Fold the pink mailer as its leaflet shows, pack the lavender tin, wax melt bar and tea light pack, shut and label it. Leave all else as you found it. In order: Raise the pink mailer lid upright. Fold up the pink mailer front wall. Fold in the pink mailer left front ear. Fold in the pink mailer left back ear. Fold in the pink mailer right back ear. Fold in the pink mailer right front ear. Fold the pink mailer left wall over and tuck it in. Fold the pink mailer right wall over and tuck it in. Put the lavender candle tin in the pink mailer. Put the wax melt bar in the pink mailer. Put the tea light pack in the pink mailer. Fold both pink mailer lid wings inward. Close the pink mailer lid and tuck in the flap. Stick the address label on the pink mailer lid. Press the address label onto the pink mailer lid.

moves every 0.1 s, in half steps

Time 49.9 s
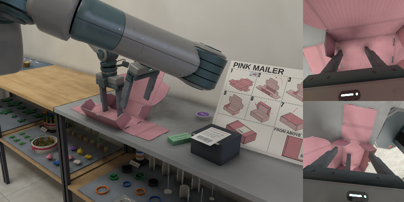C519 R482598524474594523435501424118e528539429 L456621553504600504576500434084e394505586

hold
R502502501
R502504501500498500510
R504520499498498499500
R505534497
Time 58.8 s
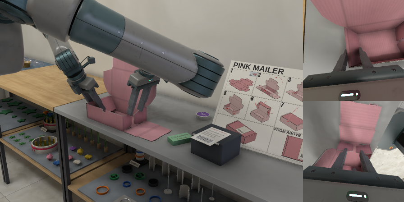C519 R482607524474594523435501424048e527543428 L443615551535585539576498435039e377523590

L487516509509500498490
L487508509504500499491
L489502510502500501491
L487498509
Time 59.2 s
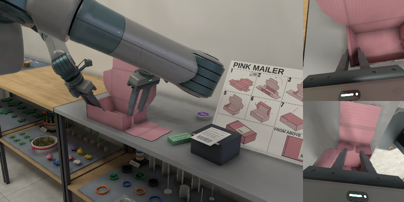C519 R482607524474594523435501424048e527543428 L441616552537583542576499435025e376526590

L487498511501500502490
L487498509501500502490
L492500506501500502491
L493500504e506492500
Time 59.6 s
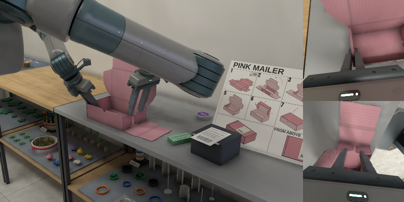C519 R482607524474594523435501424048e527543428 L440616554537583542576498436010e374525591

R500512494 Le509492498
R497488487499496498500
R493462480499488496500 L496500501500502500497
R487452480502476492500
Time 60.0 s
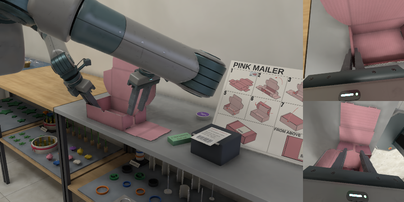C519 R482605522474594522437501422049e527542427 L440616554537583542576499436009e375524591

R485454486506466491493 L498500501500500500500
R484468490507460489500
R485476494507456489494 L498500499
R485482496507456489500
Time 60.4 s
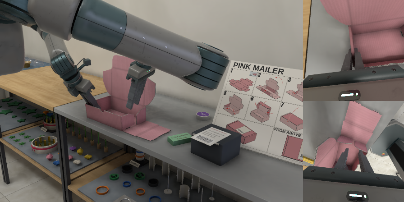C519 R479598520475595520456508410038e529538428 L440616554536583542576499436009e375524591

R486484498507456489495
R484484498509458490500
R484486500509458490496
R483486502509458490500
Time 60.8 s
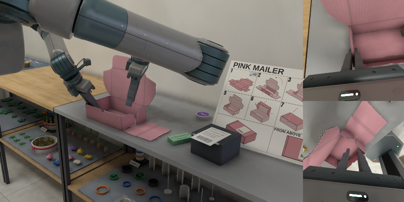C519 R477596520476595519482515403029e529536431 L440616554536583543576500436009e375524591

R482488506507456489495
R479490509506456491500
R476492512506456491496
R474494520509458490500
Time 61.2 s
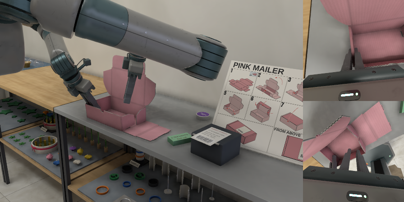C519 R474594522476596516510519402020e529534436 L440616554536583543576500436009e375524591

R470498529509458490495
R465502538509458490500 L498500499500500500500
R459506547509458490496
R457506553509458490500
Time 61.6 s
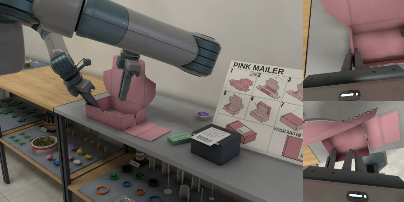C519 R468595528478596516536523410011e526534445 L440616554536583543576500435009e375524591

R457508555509458490497
R454508556509458490500
R451510562509458490494
R440516571509462490500
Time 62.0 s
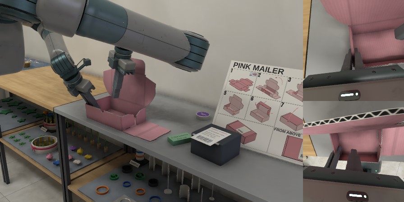C519 R460596538480597515560524424000e521534458 L440616554536583543576500435009e375524591

R429522581506466491500
R421526589506474493500
R422528585505482495500
R444518558
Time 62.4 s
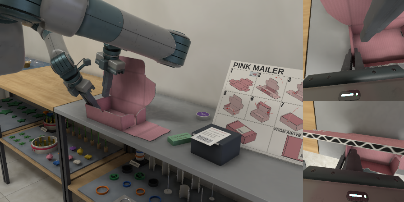C519 R447601554481597515573524436000e510536475 L440616554536583543576500435009e375524591

R472510528
L501500498
R501498498
hold
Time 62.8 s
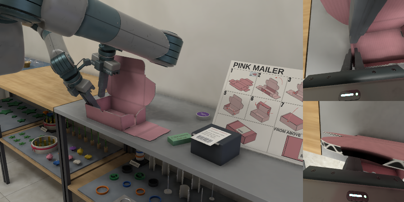C519 R444602557482597515574524437000e507537479 L439616554536583543576500436009e375524591

R501498498500500500500
hold
R499506498
R499518498
